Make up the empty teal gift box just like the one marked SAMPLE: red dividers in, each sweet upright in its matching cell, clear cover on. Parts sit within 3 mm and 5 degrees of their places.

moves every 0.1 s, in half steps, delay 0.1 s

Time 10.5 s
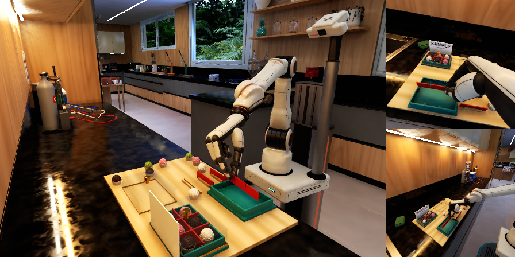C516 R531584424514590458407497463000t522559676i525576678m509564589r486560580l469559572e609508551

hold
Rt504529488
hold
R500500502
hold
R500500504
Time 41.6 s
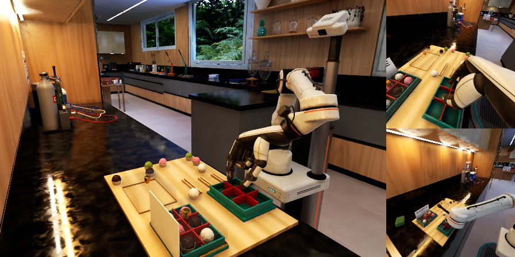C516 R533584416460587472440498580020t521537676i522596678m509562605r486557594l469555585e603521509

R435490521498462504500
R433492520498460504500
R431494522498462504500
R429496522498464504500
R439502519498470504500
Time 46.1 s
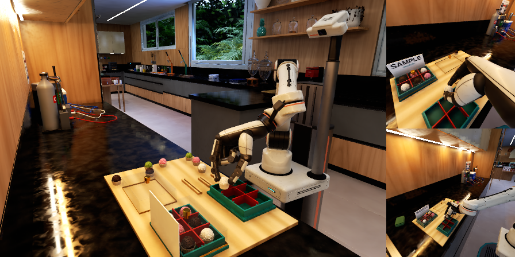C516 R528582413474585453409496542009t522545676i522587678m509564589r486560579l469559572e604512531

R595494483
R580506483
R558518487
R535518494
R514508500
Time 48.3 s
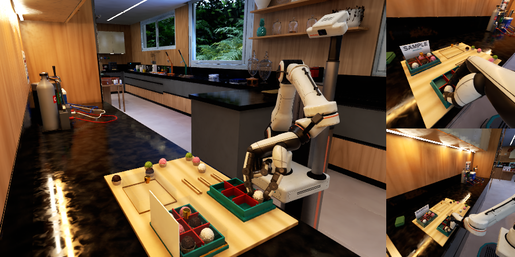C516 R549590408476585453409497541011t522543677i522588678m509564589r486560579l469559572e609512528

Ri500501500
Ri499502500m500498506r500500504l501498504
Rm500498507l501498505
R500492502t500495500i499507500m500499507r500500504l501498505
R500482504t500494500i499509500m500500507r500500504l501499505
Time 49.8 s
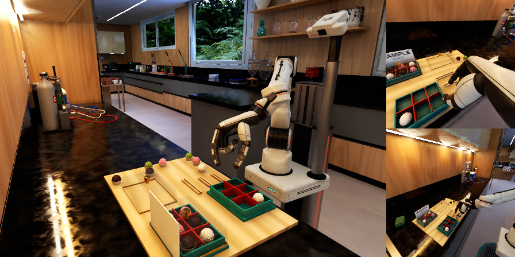C516 R529582442484586451404497526021t521537676i521597678m509562605r486557594l470556584e613508559

R445498594502490500500
R445500592502492500500
R452504581502494502500
R463508562502496502500
R475508541
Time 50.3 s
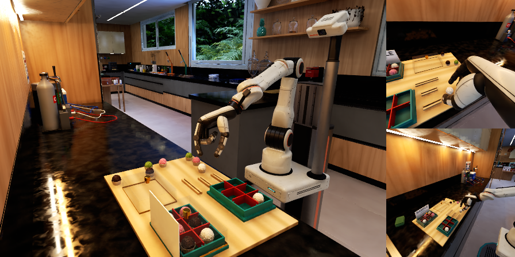C516 R515582465488586450401496517021t521537676i521597678m509562605r486557594l470556584e625510570

hold
hold
hold
R500498502500500500500
R498502500
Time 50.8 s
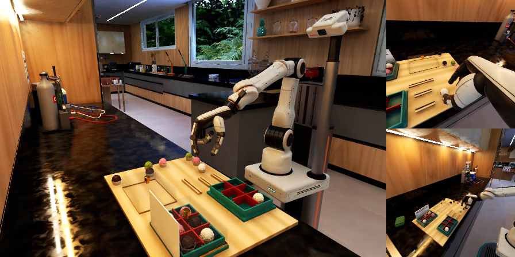C516 R513583469488586451401496517021t521537676i521597678m509562605r486557594l470556584e627510570

R491520495
R481540488500498500500
R485544486
R493536487
R499524490
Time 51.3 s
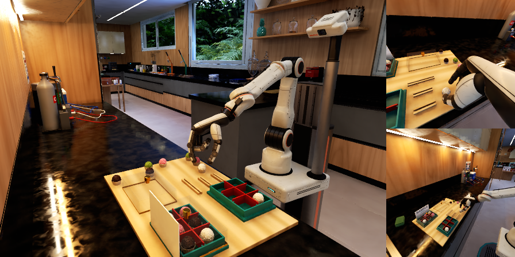C516 R510591466489586451401497515021t521537676i521597678m509562605r486557594l470556584e623509566

R499516494
R500508498
hold
hold
Rt500502500i500497500
R500498502t500504500i500495500
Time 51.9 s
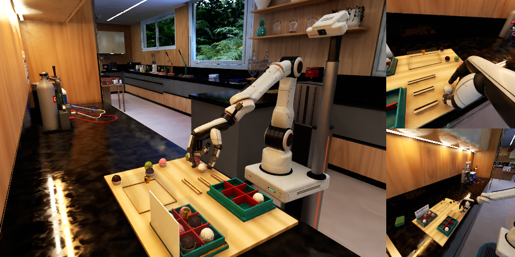C516 R510594465489586451401496516021t521537676i521597678m509562605r486557594l470556584e621509564

Rt500504500i500494500
Rt500504500i500494500
Rt500504500i500494500
Rt500504500i501494500
Rt500504500i501494500
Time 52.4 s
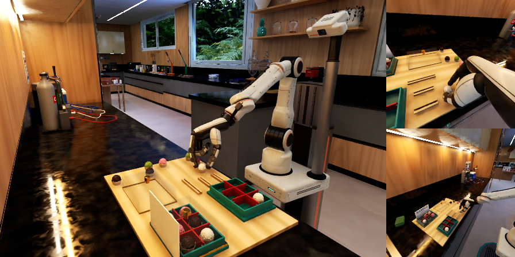C516 R510594465489586451401496516011t522543677i522589679m509562605r486557594l470556584e621509564

Rt500501500i500496499
Rt500506498i500492497m500500498r500500498l501500498
Rt501511497i502488496m500500495r500500496l501501496
Rt501513496r500500496
Rt501514497i502488497m500500495r500500496l501501496
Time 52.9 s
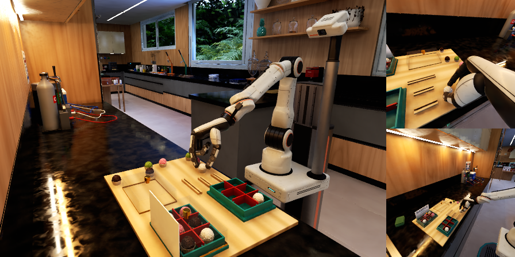C516 R510594465489586451401496516009t522543677i522585678m509562602r486557591l470556581e621509564

Rm500500496r500500496l501501497
Rm500500496r500501496l501501497
Rm500500496r500501496l500501497
R500498502m500500496r500501496l500500497
R500492502m500500496r499501496l500501497
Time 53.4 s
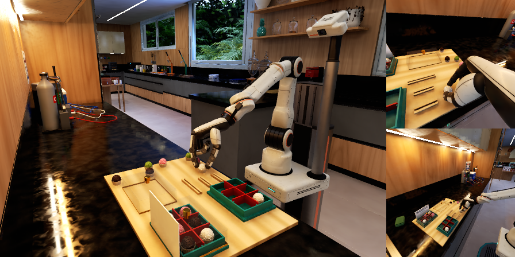C516 R510594465489586451401496516008t522544677i522586679m509562595r486558585l470558576e621509564

R500482498m500500496r499501497l500501497
R506472487
R512466469m500501497r500502498l500501498
R521464442
R530468417
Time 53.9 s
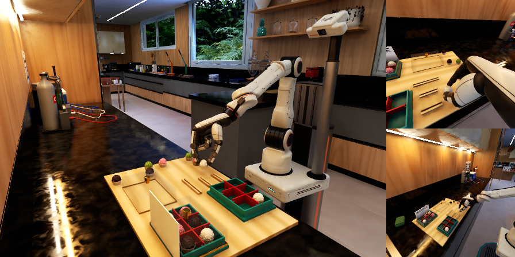C516 R512588460489586451401496516009t522544677i522586679m510563590r486559580l469559573e621509565

R533474403500500500500m500501499r499502499
R536482399
R536488401
R533492405498500500500
R527500423
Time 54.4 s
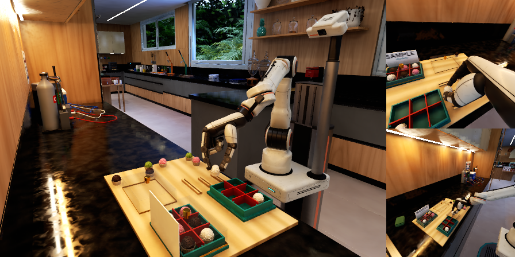C516 R521582433488587451401496517009t522544677i522586679m510564589r485561579l469560572e611508554

R520508446
R509506473
R503500494
hold
R500498504
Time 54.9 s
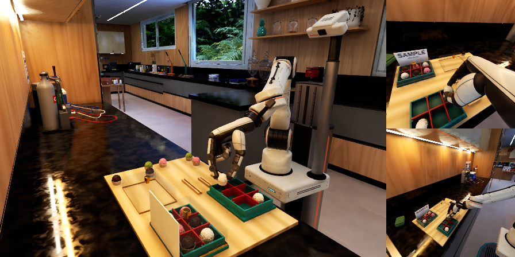C516 R524584423488586451401496517009t522544677i522586679m510564589r485561579l469560572e607509545

Rt502511497i501489496
R500506504t502510497i501490497
R502512504498498498500t502509497i501491497
R502518504t501508498i501492498
R500518504500500500500
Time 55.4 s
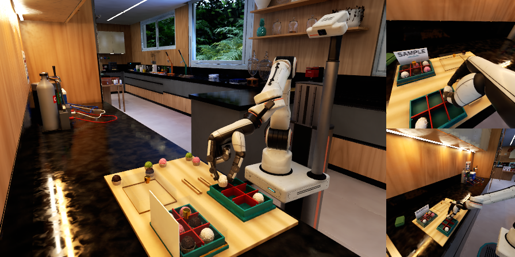C516 R525586423489586450401497516010t522544676i522586678m510564589r485561579l469560572e607509545

R500516504i501493498
R500510502
R500504502
R502502502t500507498m500500501
hold
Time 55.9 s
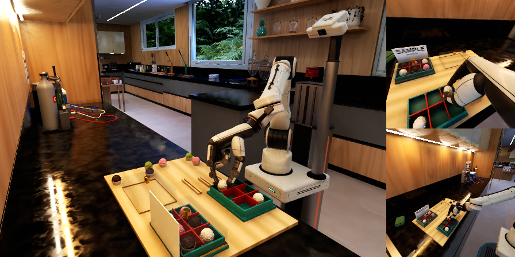C516 R524589423489586450401497516010t522544677i522586678m510564589r485561579l469560572e607509545

hold
hold
Rt500504499i500497499
Rt501500500i500500501
Rt500499500i500501500
Rt500498500i500501499
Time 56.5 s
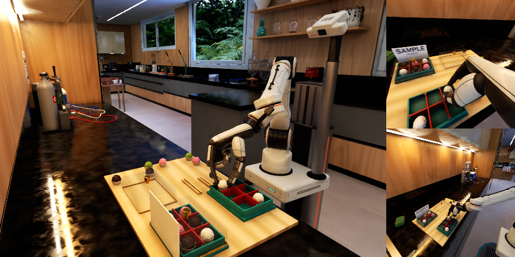C516 R525589423489586450401497516011t522543676i522587679m510564589r485561579l469560572e607509545

Rt500499500i500503499m500498504r500498503l501498503
Rt499501500m500498506r500498506l500499504
Rm500498505r500498506l500499504
R500494504t499495500i499506500m500498505r500499506l500500504
R498482504t500493500i499506500m499498505r500498506l501497506
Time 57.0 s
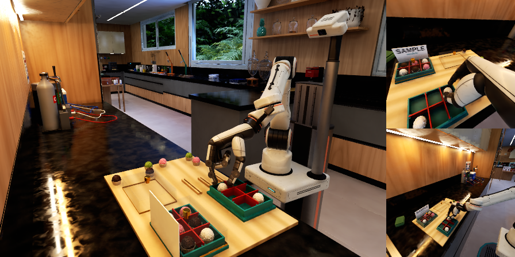C516 R525589423489586450401497516011t522543676i522590678m510562595r486559585l469558576e607509545

R484474512m499498505r500499506
R463472526500502500500t500498500m499500503r500499504l501498504
R441476539498506500500m500500503r500500503l501500503
R424480550498508500500m500501503
R415484555500508502500
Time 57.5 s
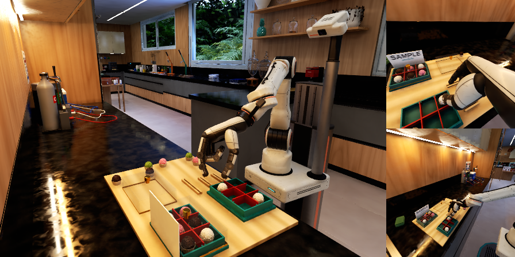C516 R517584428488586450402497518020t521537676i521596678m509560601r486557592l469555583e607509547

R415484557500508502500m500501502
R415488557498508502500m500501502
R413490558498510502500m500501502l500500501
R413494558500510502500
R413494556500510502500
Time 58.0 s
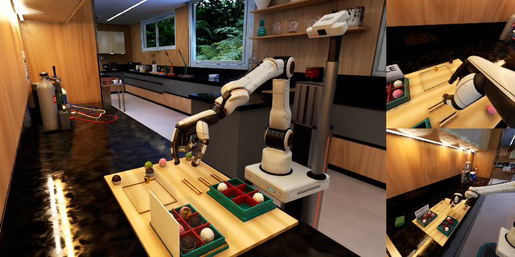C516 R494581443485585450403497525021t521537676i521597678m509561604r486557593l470556584e604509547

R415498555500510502500
R415504555498510502500
R426510550
R445518538500506502500
R467516524
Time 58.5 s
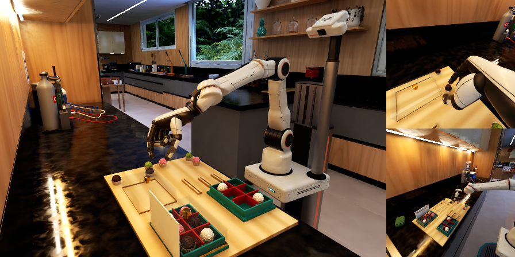C516 R471581457482585450405498531021t521537676i521597678m509561605r486557594l469556585e597510544

hold
hold
hold
hold
hold
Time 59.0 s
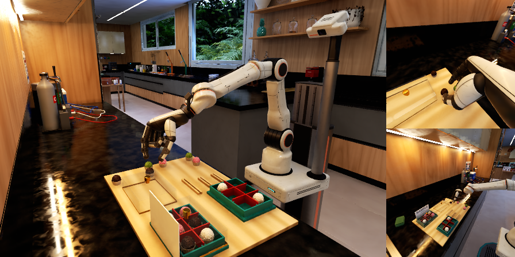C516 R466584460480585451406497533021t521537676i521597678m509561605r486557594l469556585e595511543

R502498500
hold
hold
hold
R490518497500500502500
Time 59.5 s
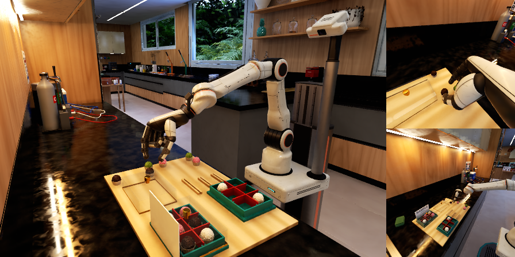C516 R466584460480585451406497533021t521537676i521597678m509561605r486557594l469556585e595511543

R481536490
R484544486
R491532489
R497524492
R501514494
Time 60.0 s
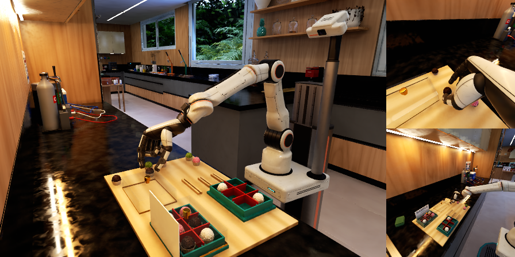C516 R463592457479585451406496533021t521537676i521597678m509561605r486557594l469556585e590512540

R502506498
hold
hold
R500498502t500502500i500497500
Rt500504500i500494500
Rt500504500
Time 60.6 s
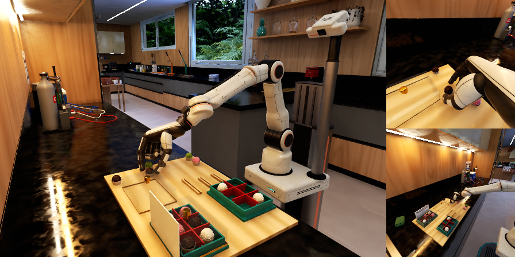C516 R463594456479585451406496533019t521538676i521596678m509561605r486557594l469556585e589513539

Rt500504500i500494500
Rt500504500i501494500
Ri501494500
Rt500504500i501494500
Rt500503499i500495498l501500499
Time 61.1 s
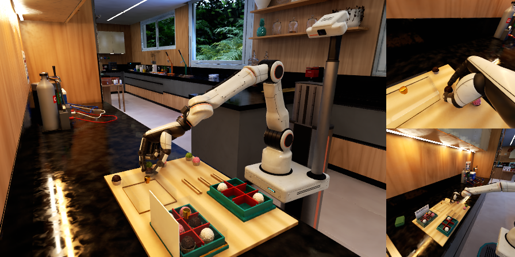C516 R463594456479585451406496533010t522543677i522588679m509561605r486557594l469556585e589513539

Rt501507498i501492497m500501497r500500496l501500496
Rt501510497i501490496m500500495
Rt501511497r500500496l501501496
Rt501512497i501490497m500500495r500500496l501501496
Rm500500496r500501496
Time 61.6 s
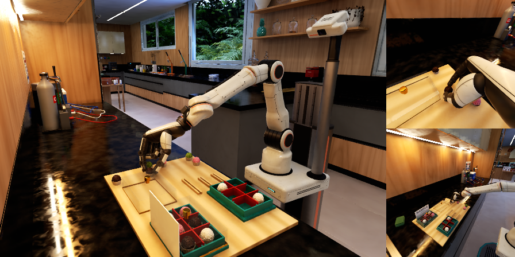C516 R463594456479585451406496533009t522543676i522586678m509562600r486557589l470556580e589513539

Ri502489497m500500496r500501496l500501497
Rt501512497m500500496r500501496l500501497
R502496502m500500496r500501496l500501497
R502490502m500500496r500501496l500501497
R502480502m500500496l500501497
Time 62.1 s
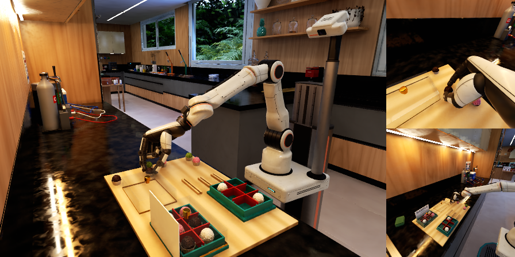C516 R463594456479585451406496533009t521544676i523586678m510562594r486558583l470558575e589513539

R504462500m500501497r499502498l500501498
R510448497
R528432485m500502498r499502499
R544420471
R563428457
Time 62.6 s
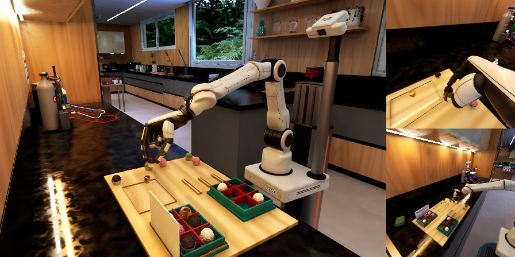C516 R466581454479584451406496533010t521544676i523586678m510564589r485560580l469559572e592511541

R576448449
R583470443
R588480440
R590494438
R590500438
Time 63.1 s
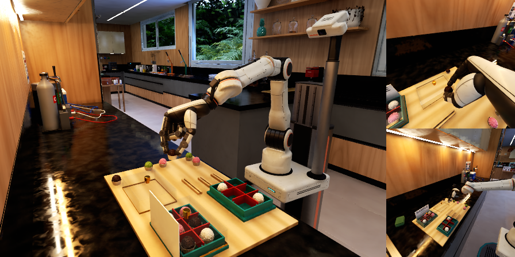C516 R487570438478584451406495534010t521544676i523586678m510564589r485561580l469559572e600510542

R590506438
R590510438t502512497r500501499
R588516438
R588520438
R586524439
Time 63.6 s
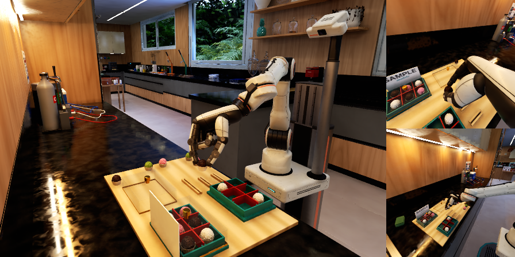C516 R511573421478585451406495534010t522544676i523586678m510564589r486561579l469559572e603510538

R585526441
R583528443498500498500
R581530445
R566530455
R548526467
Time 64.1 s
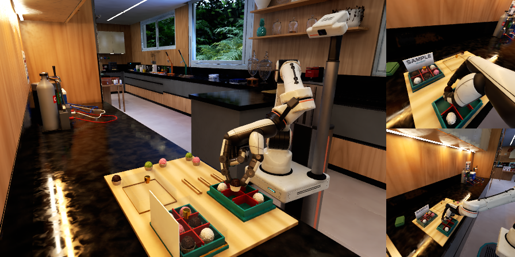C516 R534580405478584451406495534010t522544676i523586678m510564589r486561579l469559572e605512529

R524514485
hold
hold
R500498504500498498500
Rt503513497
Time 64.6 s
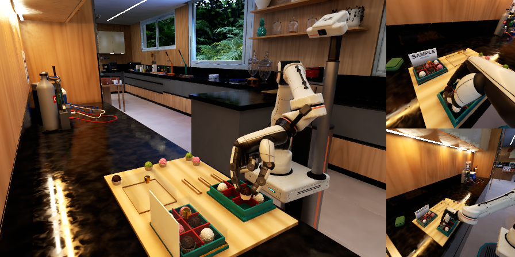C516 R538583402479585451406496534010t522544676i523586678m510564589r486561579l469559572e606513526

hold
hold
hold
R498498504
hold
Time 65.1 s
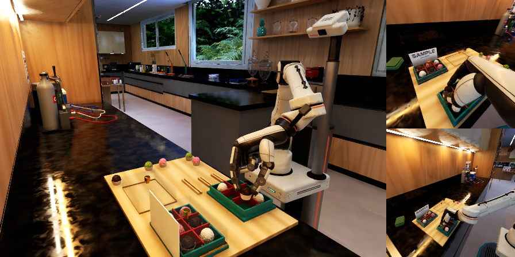C516 R538583402479585451406496533010t523544676i522586678m510564589r486561579l469559572e606513526

hold
hold
R502508502t501510497i501490497
R502518502500500502500t501509498i501492498
R502524502t501508498
R502520502i501493498
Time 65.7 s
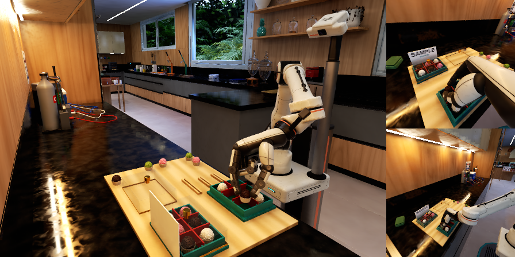C516 R538586402479585451406496533010t523544676i522586678m510564589r486561579l469559572e606513525

R500516504t501507498
R500510504
R500504502
Ri501494498
R502500502
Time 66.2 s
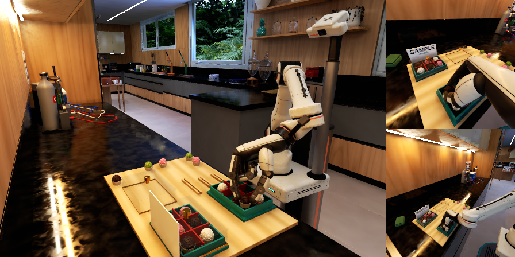C516 R538590402479585451406496533010t523544676i522586678m510564589r486561579l469559572e605514525

Rm499499501
Ri500494499
hold
Rt500505499i500495499r500500501
Rt500501500i501498499r500499500
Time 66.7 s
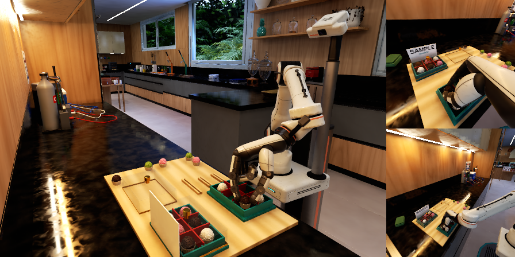C516 R538590402479585451406496533010t523544676i522587679m509563589r486561579l469559572e605514525

Rt500499500i501500499r500500499
Rt500498500i500501500r500500499
hold
Rt500499500i499503500m500498504r500498503l500499502
hold
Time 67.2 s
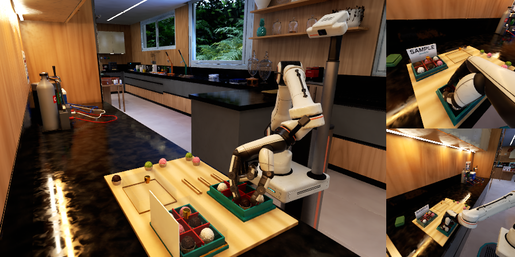C516 R538590402479585451406496533012t523542676i522589678m509563590r486561580l469559572e605514525

Rm500500503l500499502
Rm500501502r500500502l501500502
Rm500501502r500500502l501500502
hold
R500496502t499496500i499505500m500500501l501499501
R500488504t499494500i499508500m500499504r500499503l501498504
R497478508i499508500m500498505r500499507l501498505
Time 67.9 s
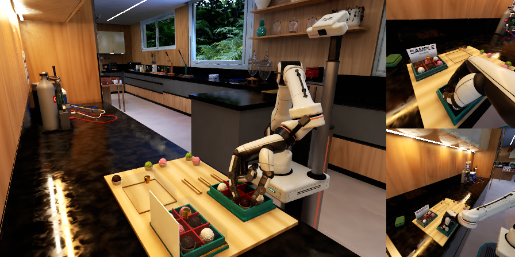C516 R538590402479585451406496533014t522542676i522591678m509562595r486559584l469558576e605514525

R483472524m500498506l501499506
R465472544i500500501m500499505r500498504l501499503
R450478563i500498500m500500503r500500503l500500503
R441482576m500501503l500500502
R438486581
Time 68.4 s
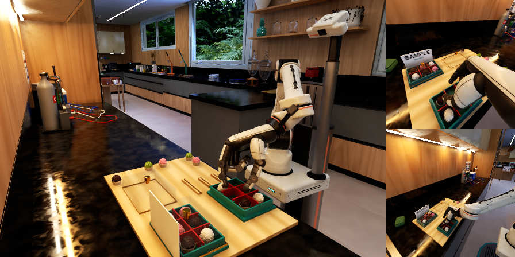C516 R531584410479585451406496533021t522537676i521598678m509560602r486557592l470555583e605511532

R438488583r500500501
R438490583m499501502
R436490581502502500500
R436490581m500501501
R436492583
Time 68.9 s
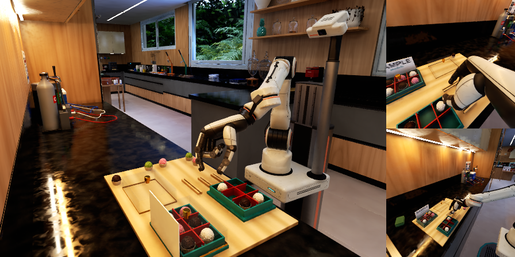C516 R514581432480585451406496533021t522537676i522597678m509561605r486557594l470555584e607509546

R436494585
R436494583
R436496583502502500500
R436496583
R436500583
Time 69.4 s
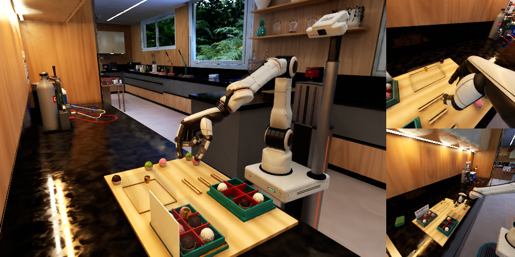C516 R497580454480585451406497533021t522537676i522597678m509561605r486557594l470555584e610508554

R438500581
R438502581
R441506576502500500500
R453512561
R467516544
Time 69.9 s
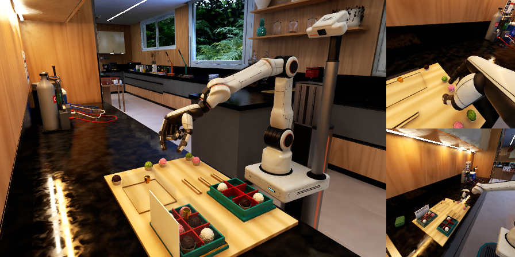C516 R480581476481585451405497532021t522537676i522597678m509561605r486557594l470555584e610508555

R485512524
hold
hold
hold
R500498500
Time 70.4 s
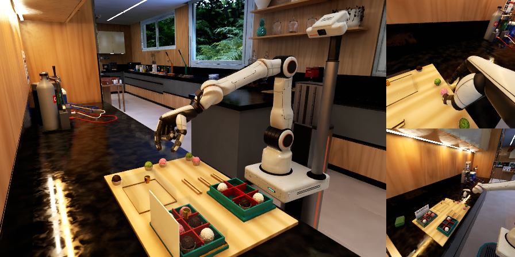C516 R475584482480585452406497533021t522537676i522597678m509561605r486557594l470555585e609508554

hold
R494510497
R485528492500502500500
R481538488
R487538486
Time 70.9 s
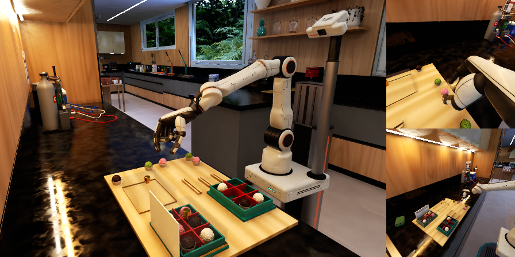C516 R474586481480586452406497533021t522537676i522597678m509561605r486557594l470555585e607508553

R495528489
R501520494
R500510496
hold
hold
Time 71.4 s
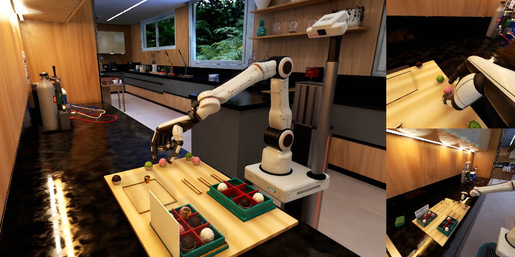C516 R472594478480586452406497534021t522537676i522597678m509562605r486557594l470555585e602509550

hold
Rt500503500i500496500
hold
Rt500503500i500496500
Rt500503500i500496500
Ri500496500
Rt500503500i500495500
